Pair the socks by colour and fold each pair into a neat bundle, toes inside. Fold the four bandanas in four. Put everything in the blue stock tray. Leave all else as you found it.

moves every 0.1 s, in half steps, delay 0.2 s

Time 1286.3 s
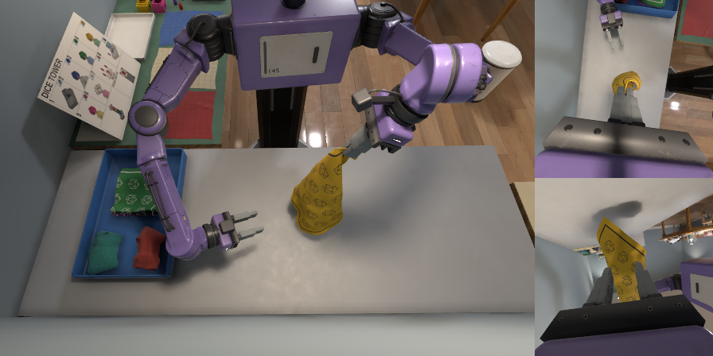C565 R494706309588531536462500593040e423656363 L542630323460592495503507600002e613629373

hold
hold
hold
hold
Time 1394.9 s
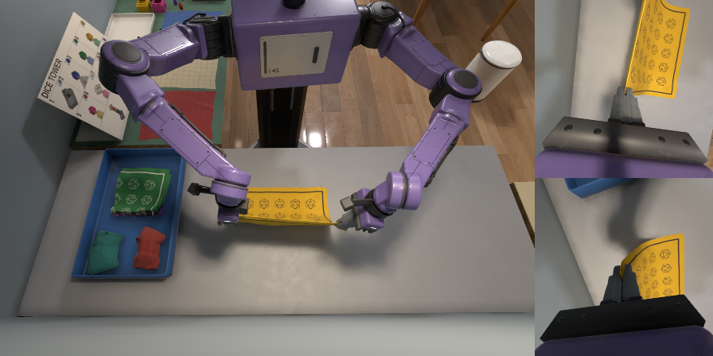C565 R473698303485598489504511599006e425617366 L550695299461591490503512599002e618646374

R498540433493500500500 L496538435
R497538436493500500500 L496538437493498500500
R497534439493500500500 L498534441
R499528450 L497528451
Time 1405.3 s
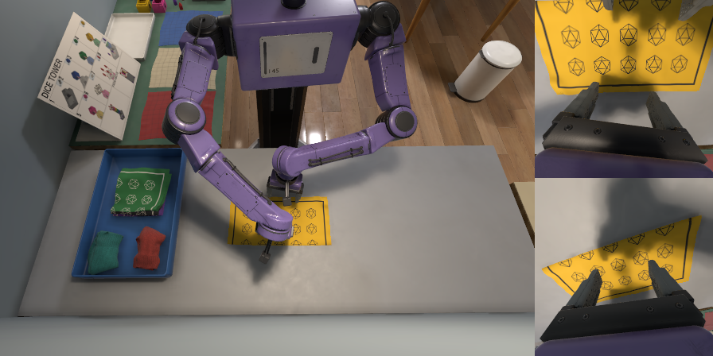C565 R506732306500598517401498511082e452646353 L513732337498600491401499516084e593676372

R516510491508486497500 L486508500503478498500
hold
R504502499502496499500
L499500498500498500500
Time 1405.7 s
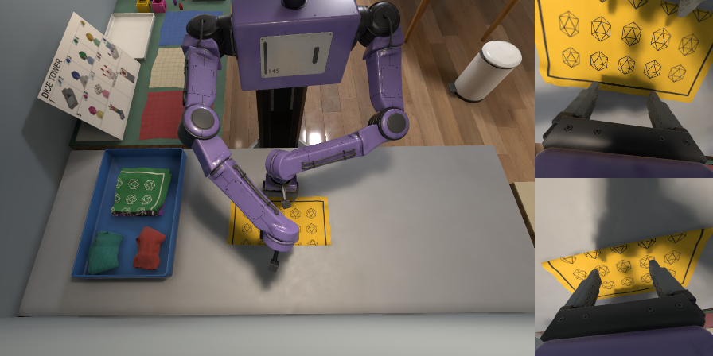C565 R509734305500597522400500502085e459650353 L510733337500600493400500503084e588677372

L500500500
hold
R499500498
hold
hold
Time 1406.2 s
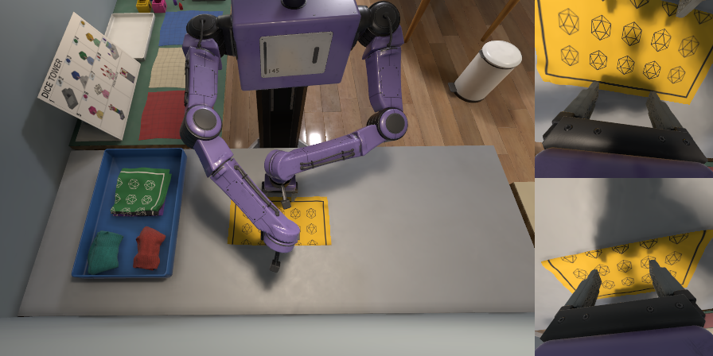C565 R510733305500597522400500501085e459650353 L510733337500600493400500502084e588677372

R500506500 L500506500
R500514500 L500514500
R501524502 L500524500
R503532501 L500532500
R503538501 L503540501
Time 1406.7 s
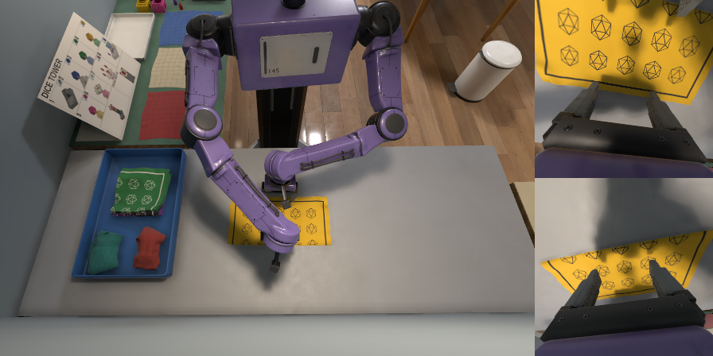C565 R509735304500597522400500501085e460651353 L510735337500600493400500502084e588678372

R503542501 L503544501
R501542502 L503542501
R501540502 L503540501
R501530502 L502530499
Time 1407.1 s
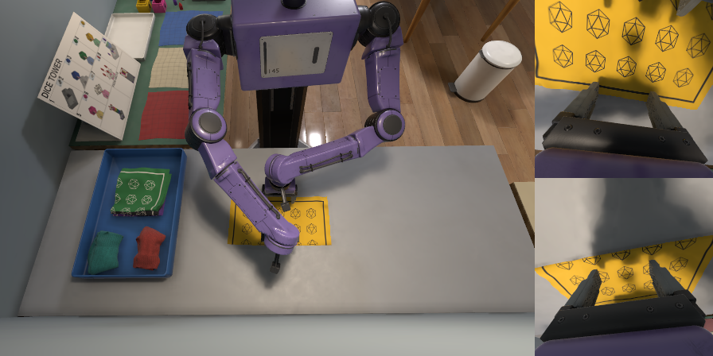C565 R510741305500597523400500501085e462656353 L510741337500600493400500502084e587681374

R500520500 L502522499
R502512499 L500514500
R500510500 L501510502
L500506500
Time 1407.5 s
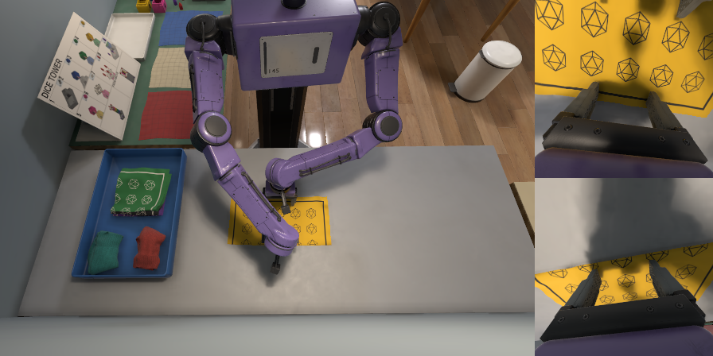C565 R510746305500597523400500501085e464658354 L510746337500600493400500502084e587682375

hold
hold
hold
R500504500500500500492 L500506500500502500492
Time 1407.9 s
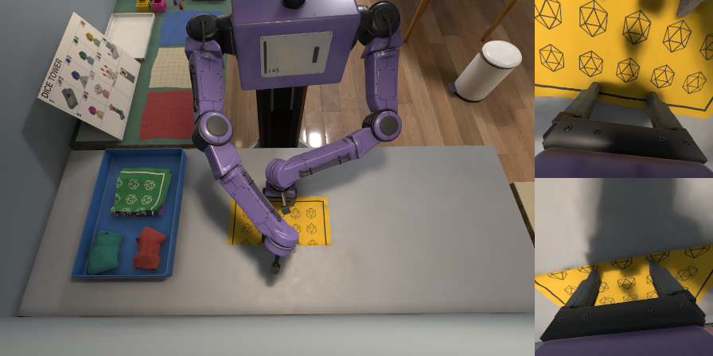C565 R510746305500598522400500501085e464658354 L510746337500600493400500502084e587683375

hold
hold
hold
R500504500502500499492 L501504502500500500493
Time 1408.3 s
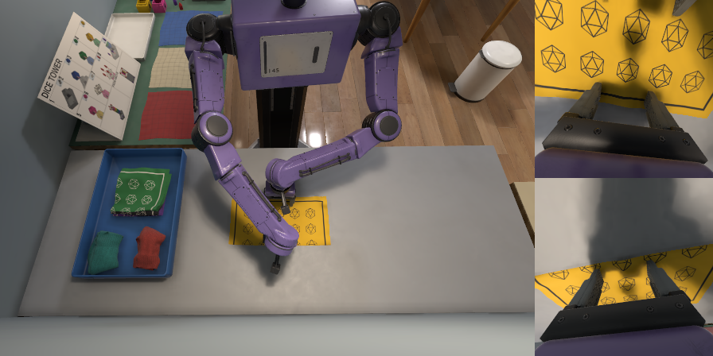C565 R510746305500598522400500502077e464658354 L510746337500600493400500503076e587683375

hold
hold
L502506499
hold
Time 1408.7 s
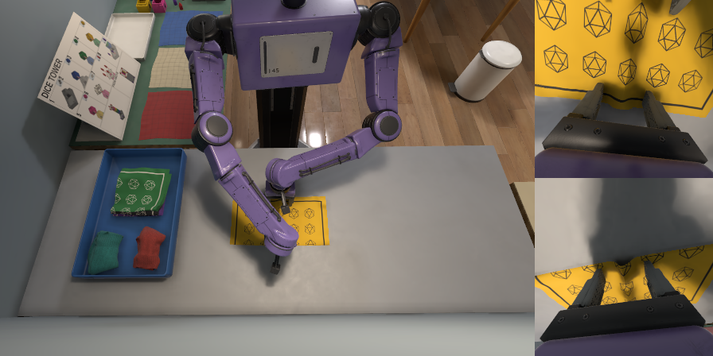C565 R510746305501597522400500502069e464659354 L510746337500600492400500503069e587683375

R500504500500500500492 L502506499502500499492
hold
hold
hold
R500504500500500500492 L500504500500498500492
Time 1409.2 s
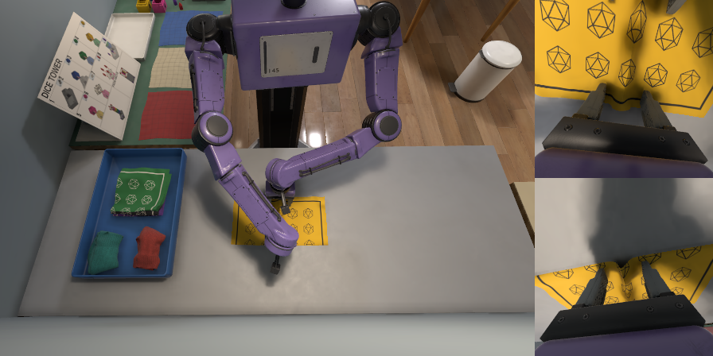C565 R510746305500598522400500502061e464658354 L510746337500600493400500503062e587682375

hold
R500504500500500500492 L500504500500500500492
hold
R500504500503500501493 L502506499500500500492
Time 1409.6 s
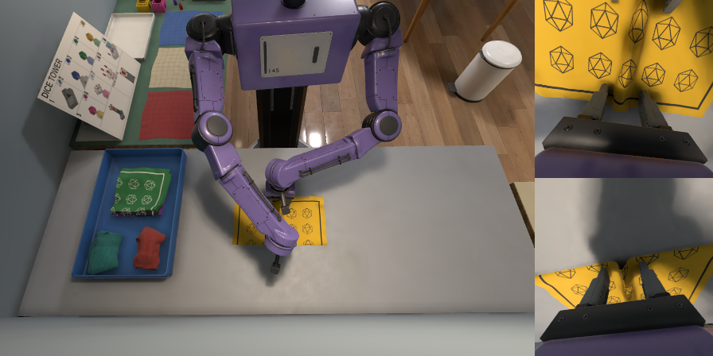C565 R510746305500598522400500502045e464658354 L510746337500600493400500502046e587683375

hold
hold
R498504501500500500500
hold
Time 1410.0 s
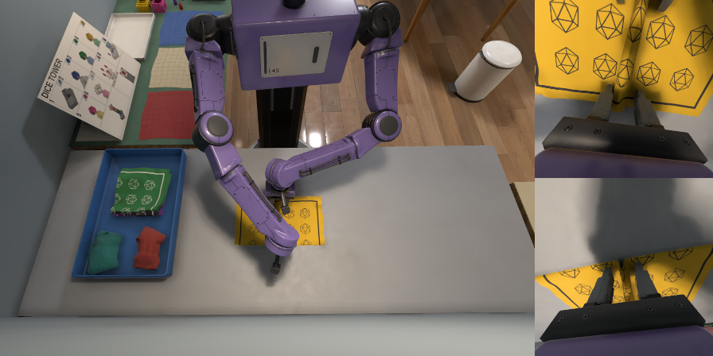C565 R510746305500597523400500502038e465659354 L510746337500600493400500502038e587683375

R498504501500500500492 L502504499500500500492
hold
hold
R500504500500500500492 L502506499500500500492
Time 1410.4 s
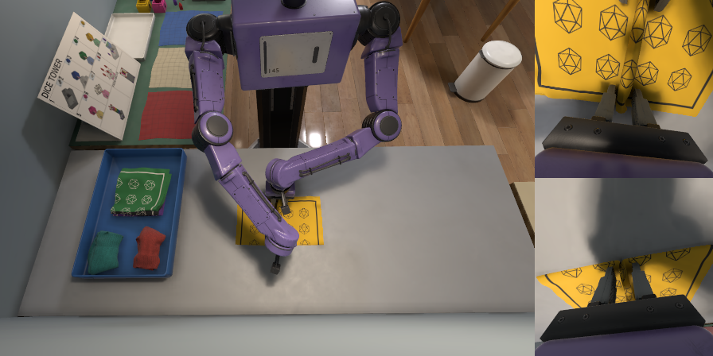C565 R510746305500598522400500502030e465658354 L510746337500600493400500502030e587683375

hold
hold
hold
R500504500500500500492 L500506500502500499492
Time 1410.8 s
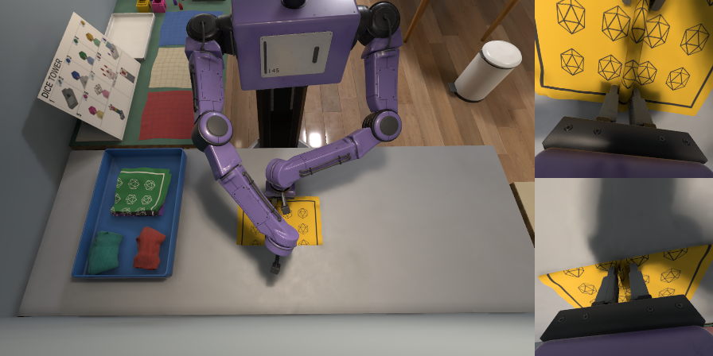C565 R510746305500598522400500502022e464658354 L510746337500600493400500502023e587683375

hold
R500504500502500499494 L500506500500500500493
hold
R500504500503500501497
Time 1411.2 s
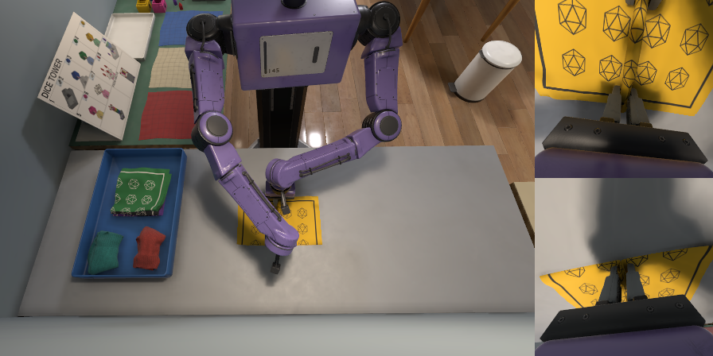C565 R510746305500598522400500502008e464658354 L510746337500600493400500502008e586682375

hold
R500504500500500500503
hold
R498504501500500500495
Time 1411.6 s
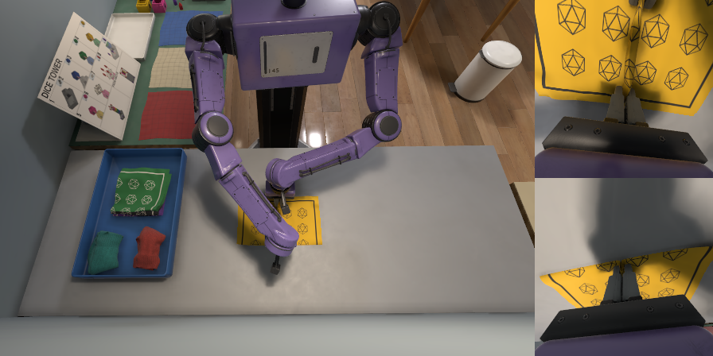C565 R510746305500597523400500502007e465659354 L510746337499600493400500502008e587683375

hold
hold
hold
hold
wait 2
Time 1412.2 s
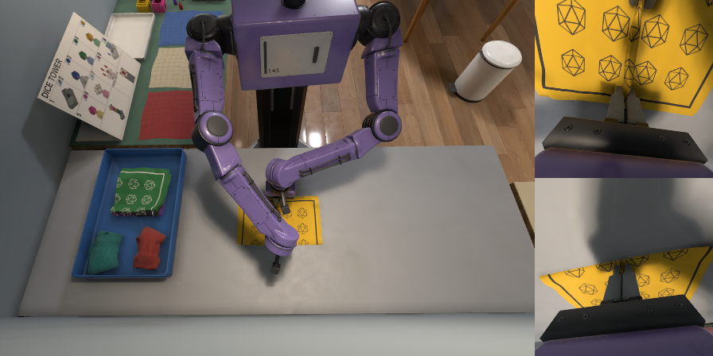C565 R510746305500598522400500502006e465658354 L510746337499600493400500502008e587683375

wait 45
R500492500 L503492501499500498500
R500478500500500500500 L503478501
R500458500 L502456499496500498495
R500438500 L500438500494500499500e512478489
R498424501497500499500 L498422501493500500500
R500416500 L499416503493500500500
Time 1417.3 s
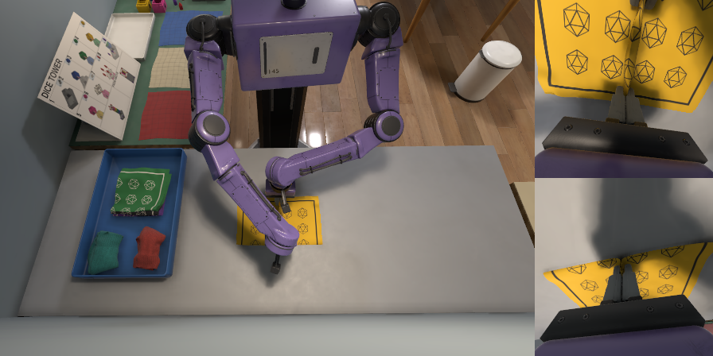C565 R510741305500598522400500502006e462654353 L511741337500600491400501502005e588680374

R501414502497500499500 L500412500493500500500
R501412502498502501500e474450498 L501412502493500500500
R502412503498502501500 L504412502493502500500
R501412504498502501500 L505412504493502500500
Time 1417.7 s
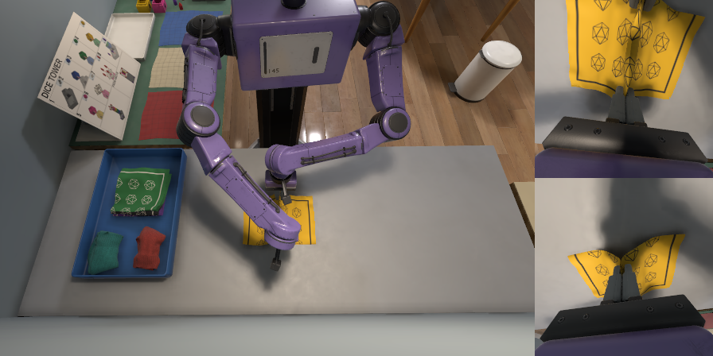C565 R510727305501598520400500502006e457645352 L511727337500599487400500502006e590674371

R502412506497502499500 L506412505493504500500
R503412508497504499500 L507412507
R504412509497504499500 L510412508494504499500
R507412510498506501500 L511412509494506499500
